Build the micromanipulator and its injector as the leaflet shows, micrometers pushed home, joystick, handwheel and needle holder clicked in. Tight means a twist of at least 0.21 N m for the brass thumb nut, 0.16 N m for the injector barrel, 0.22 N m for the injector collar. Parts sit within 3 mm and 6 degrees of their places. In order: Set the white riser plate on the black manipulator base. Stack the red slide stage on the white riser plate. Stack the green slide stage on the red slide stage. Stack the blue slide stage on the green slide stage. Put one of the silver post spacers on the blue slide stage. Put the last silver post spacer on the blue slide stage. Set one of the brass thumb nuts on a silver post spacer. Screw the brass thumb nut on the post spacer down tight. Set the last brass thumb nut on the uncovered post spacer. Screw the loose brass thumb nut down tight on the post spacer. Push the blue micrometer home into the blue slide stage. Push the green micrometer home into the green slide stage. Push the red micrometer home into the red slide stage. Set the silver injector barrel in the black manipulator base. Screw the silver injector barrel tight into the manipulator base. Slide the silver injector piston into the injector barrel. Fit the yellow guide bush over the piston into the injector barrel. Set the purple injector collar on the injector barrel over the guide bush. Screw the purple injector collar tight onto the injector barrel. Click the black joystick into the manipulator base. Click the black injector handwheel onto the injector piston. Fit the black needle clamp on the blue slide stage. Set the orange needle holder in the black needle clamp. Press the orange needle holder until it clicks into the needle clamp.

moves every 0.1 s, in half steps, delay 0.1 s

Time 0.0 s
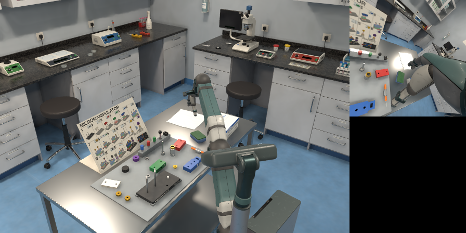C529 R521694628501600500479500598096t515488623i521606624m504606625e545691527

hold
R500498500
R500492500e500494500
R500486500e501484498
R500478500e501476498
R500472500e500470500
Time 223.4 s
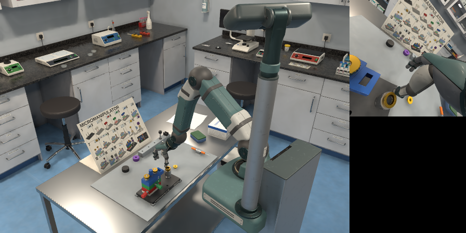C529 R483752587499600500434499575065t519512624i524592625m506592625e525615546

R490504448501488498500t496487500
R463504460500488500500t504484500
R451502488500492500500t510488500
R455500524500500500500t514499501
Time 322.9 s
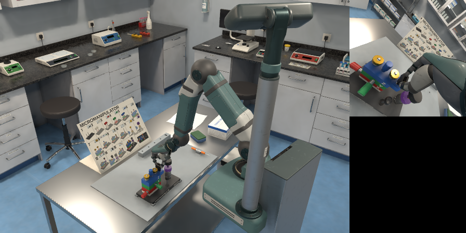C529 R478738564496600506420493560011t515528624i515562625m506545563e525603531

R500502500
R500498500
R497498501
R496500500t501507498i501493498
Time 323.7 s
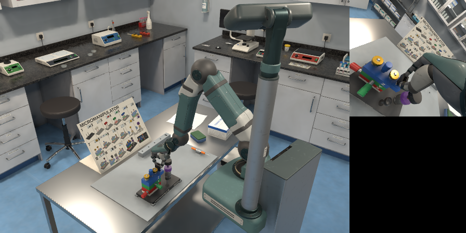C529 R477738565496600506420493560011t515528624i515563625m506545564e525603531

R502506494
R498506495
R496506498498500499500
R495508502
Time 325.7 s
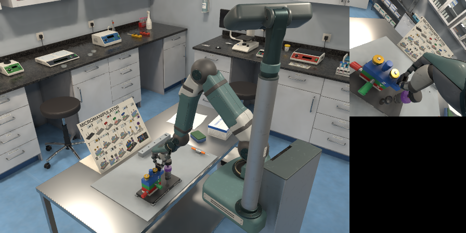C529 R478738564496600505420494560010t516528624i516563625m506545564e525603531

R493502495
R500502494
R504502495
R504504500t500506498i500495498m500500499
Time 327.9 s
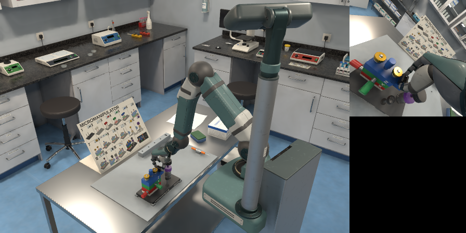C529 R478742564496600505420494560020t515522625i516569625m506544568e523606533

Rt500499500i499503500m500500502
R502494501500500500500m500499505
R504468506499504502500
R513444516495512502500
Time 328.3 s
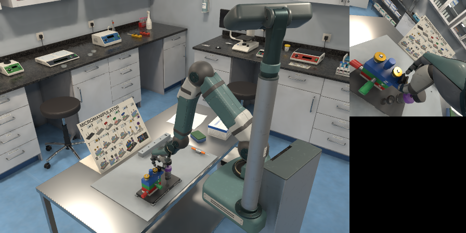C529 R478740565496600505421494561022t515521625i515572625m506543572e524604532

R541448546485532505500m500501502
R572472576476554510500
R589494598475568513500
R596508608475570513500
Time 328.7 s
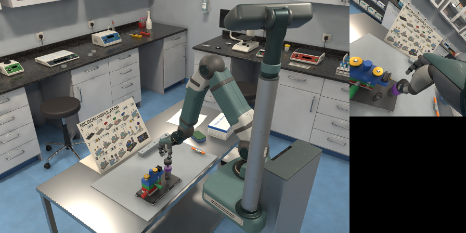C529 R490733578489599494446499584022t515521625i515572626m506544574e535599535

R600520607477570512500
R604526609479570515500
R606532610480568516500
R606536608483566515500
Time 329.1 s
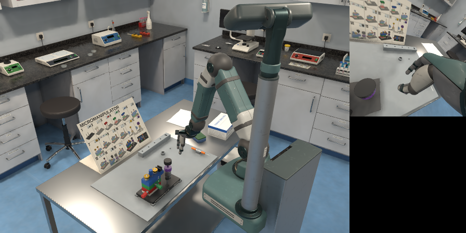C529 R511738601471595487498513599022t515521625i515572626m506544574e544603547

R605542605483566515500
R604546603484566517500
R603552600486564518500
R599558594487560516500
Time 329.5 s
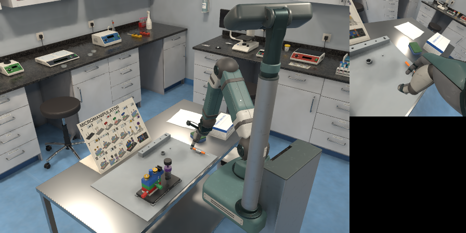C529 R528746619457590492535525590022t515521625i515572626m506544574e553613560

R582566578487552514500
R563568557491540511500
R539554532497524507500
R519534512
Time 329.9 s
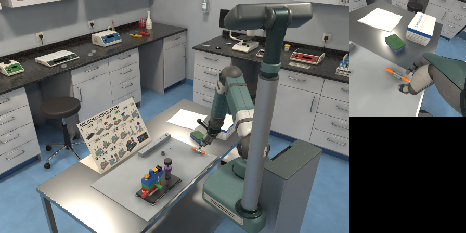C529 R540760632448585500557535574022t515521625i515572626m506544574e559626570

R507518503
R504510500
hold
hold
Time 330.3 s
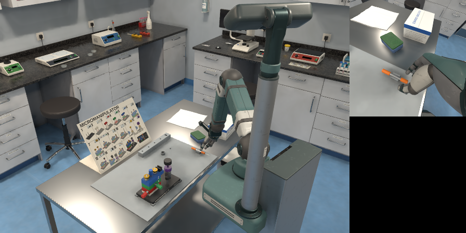C529 R540761632448585500558535574022t515521625i515572626m506544574e559628571

hold
R501518498t500506500i500494500
R501532498t501505499i501495499m500500499
R500534500t500505500i500495500m499500500
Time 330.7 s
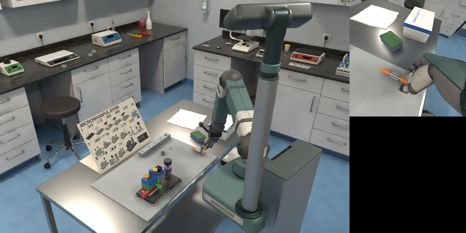C529 R541765632448585500558535574016t515525625i515568625m506544574e559631572

R500526500t500504499i500496499
R501516498t500499500i500501500m500500501
Rt499500500i500500501
R500500500t500499500i500501500
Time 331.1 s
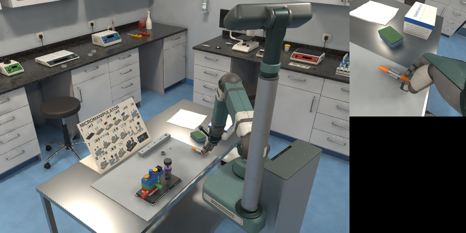C529 R541768632448585500557535574014t515527624i515566625m506544575e559634573

hold
Rt500505500i500495500
Rt500504500i500497500
Rt500504500i500496500
Rt500504500i500495500
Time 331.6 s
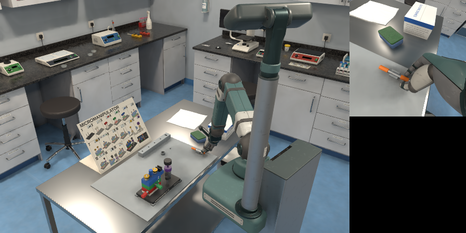C529 R541768632448585500557535574007t515531624i516563625m506544575e559634573

Ri500496500
Rt500504500i500495500
Rt500504500i501495500
Rt500502500i500497500
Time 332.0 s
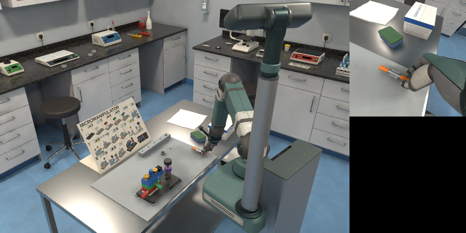C529 R541768632448585500557535574002t515534624i516558626m506544575e559634573

Rt500505498i501495498m500500499
Rt501511496i502490496m500500497
R498496499t502515494i503486494
R494476493m500500497
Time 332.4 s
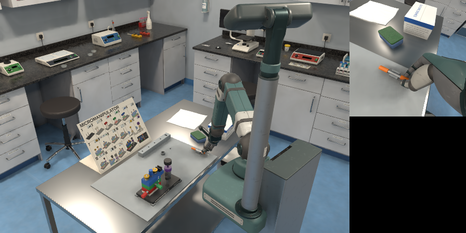C529 R540768631448585500557535574000t516535624i517557625m506544572e559634573

R485454479498502504500t501514495i502486494m500500497
R465440450497506507500m500500497
R443434424493508510500m500500497
R430432408491506511500
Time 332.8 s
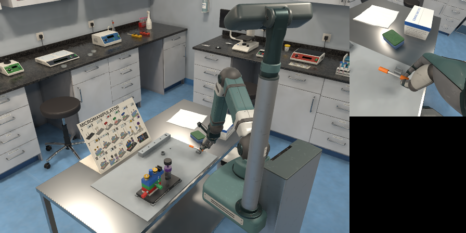C529 R532755620443582500559540570000t515535624i516557625m506544568e556622567

R423434400491504511500i502486495m500500497
R419438398492500509500
R417442398490498509500m500500497
R416446395490498509500
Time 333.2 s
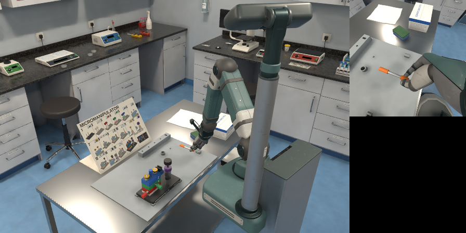C529 R516742600438578496556548568000t515535624i516557625m507544565e548607553

R415448392490496509500m500500497
R411452391488494508500
R410458390489494506500
R409468388487492505500
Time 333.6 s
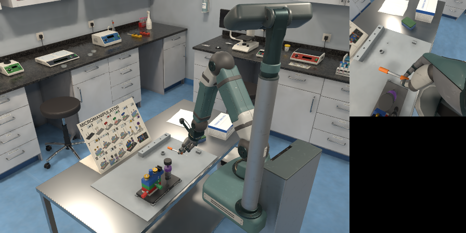C529 R500733578434574488551556566000t515535624i516557625m507544563e541598538

R412480389487494505500
R425508405490496504500
R442534428490498502500
R463538458
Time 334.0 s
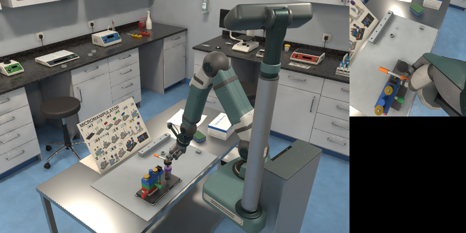C529 R486735561433572481548562562000t515535624i516557625m507544563e533597530

R482524481
R494512493
R500508496
hold
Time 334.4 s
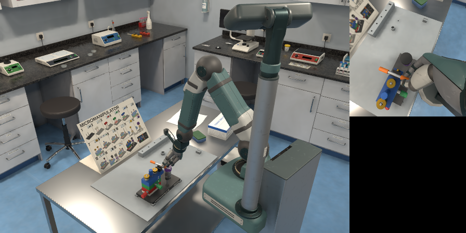C529 R485738560432571481548562562000t515535624i516557625m507544563e530600531

R498504499500500500500
R500502500
hold
hold
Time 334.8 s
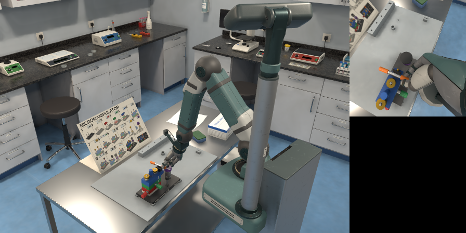C529 R485738560432571481548562562000t515535624i516557625m507544563e529600531

R501508498503504508500
R503516499507508514500
R503518499506508511500
R500514500
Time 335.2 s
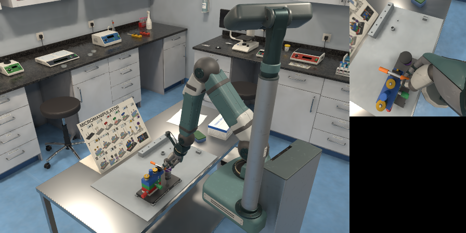C529 R485741560427567486546563562000t515535624i516557625m507544563e527603533

R500512500
R500510500t503514496m500501500
R500508500
hold
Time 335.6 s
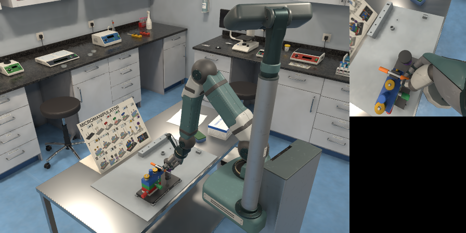C529 R485743560427567486546563562001t516535624i516557625m507545563e525605534

hold
hold
Rt501507498i501493498
Rt499500500i500499500
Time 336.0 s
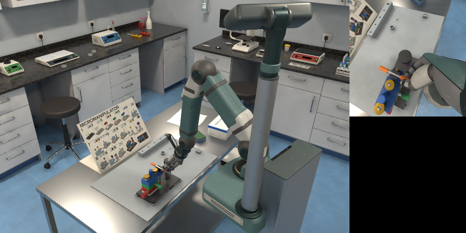C529 R485743560427567486546563562001t516535624i516557625m507545563e525605534

Rt500498500i500502500
Rt500496500i499504500
Rt500490500i499511500m500500502
Rt500481500i499520500m500498506
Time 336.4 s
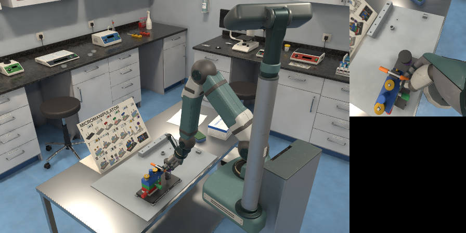C529 R485743560427567486546563562009t515530624i515562625m507545563e525605534

Rt500485500i500516500m500499504
Rt500492500i500509500m500498505
Rm500500506
hold
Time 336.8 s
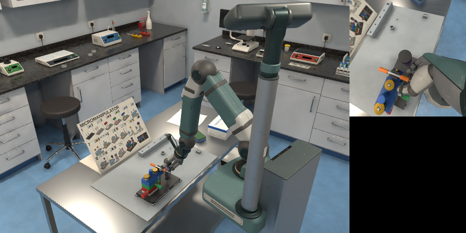C529 R485743560427567486546563562029t515516624i515578625m507543570e525605534

hold
hold
R506484502502500501500m500500501
R512460503
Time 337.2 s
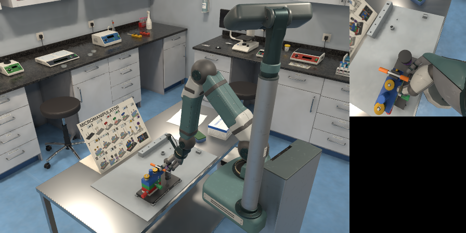C529 R485742560427567486546563562030t515516625i515578625m507544574e526604534

R510448507508486497500
R501454509519460491500
R491468511528442486500
R485478511530436485500
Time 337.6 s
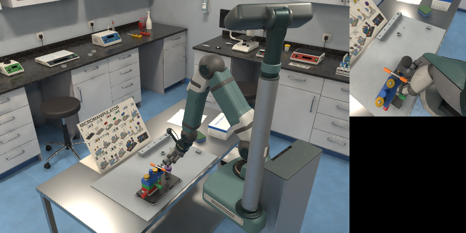C529 R486733561438574476528550582030t515516625i515578625m507544574e533597530

R482486507530434485500
R480490507533434484500
R478494506533434484500
R478496506534434482500
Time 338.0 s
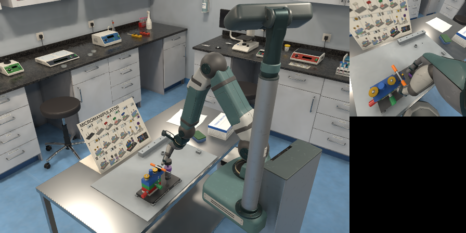C529 R483731563461587471490527596030t515516625i515578625m507544574e533597529

R479498504534434482500
R480500502536432481500
R480504500536432481500
R478506500536432481500
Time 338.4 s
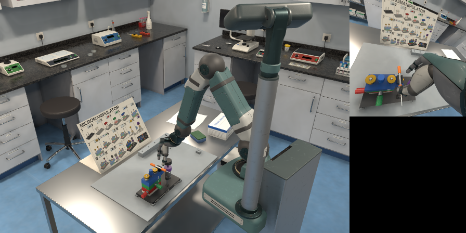C529 R480732564487598482447508584030t515516625i515578625m507544574e531598529

R481510499536436481500
R484512497533442484500
R491514496524460489500
R494516498513480495500
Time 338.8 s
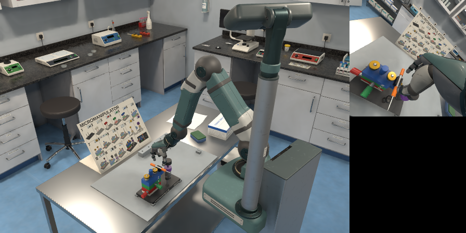C529 R478734564500600500422500563030t515516625i515578625m507544574e528600529

R498514499
R500508500500500500500
R501504498
hold
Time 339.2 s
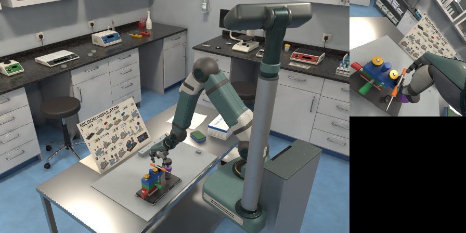C529 R478736564501600501420500561030t515516625i515578625m507544574e527601530

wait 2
R500510500
R500520500
R498524499
R498522499
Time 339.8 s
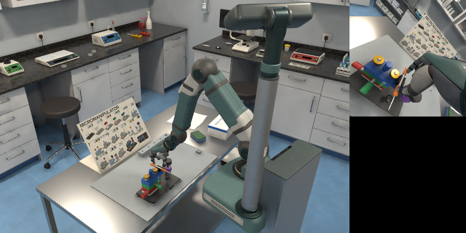C529 R477739564500600501420499561030t515515624i515577625m507544574e525603531

R500524500
hold
Ri501502500
Rt501502500
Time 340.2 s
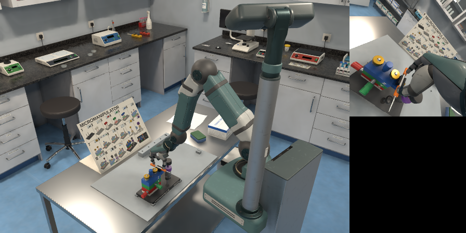C529 R477739564500600501421499561031t515514624i515576625m507544574e525603531

R503518499t501496500i501509500
R501494498t501489500i501517500
R502464501t501486500i501519500
R514426513500506500500t500490500i500511500
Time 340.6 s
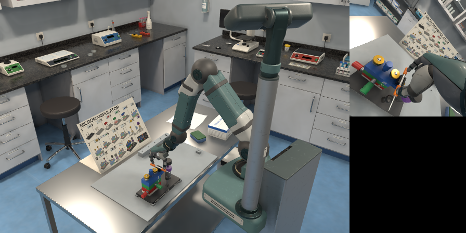C529 R477736565501600501420500561047t516506624i516591625m507544574e527601530

R535404521499510502500t499498500i499499500
R550402532499516502500i499495500
R555414539497518501500
R549442538498518499500t500501500
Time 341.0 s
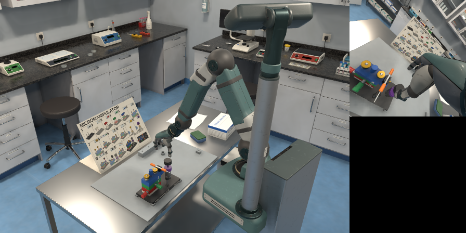C529 R487715571500600500428500570048t515504624i515590625m507544574e543589521

R541470531498514499500
R525490519
R511498509
R503500503
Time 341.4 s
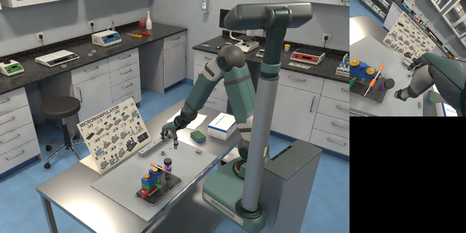C529 R491713574500600500432500573048t515504624i515590625m507544574e547587520

hold
hold
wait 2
R501500503
hold
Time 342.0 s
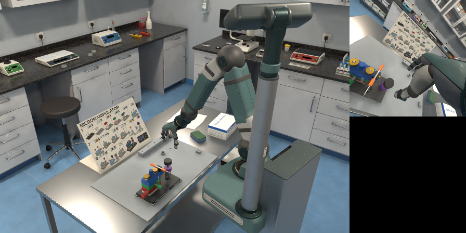C529 R492713574500600500432500573048t515504624i515590625m507544574e547587520

hold
hold
hold
hold
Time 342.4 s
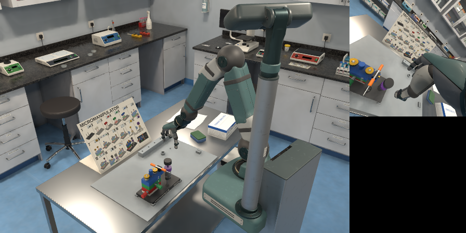C529 R492713574500600500432500573048t515504624i515590625m507544574e547587520

hold
hold
hold
hold
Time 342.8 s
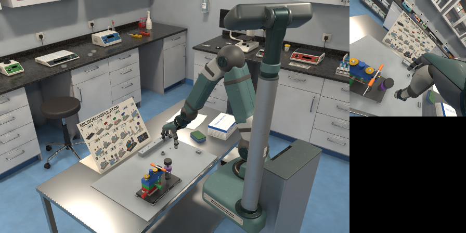C529 R492713574500600500432500573048t515504624i515590625m507544574e547587520

done
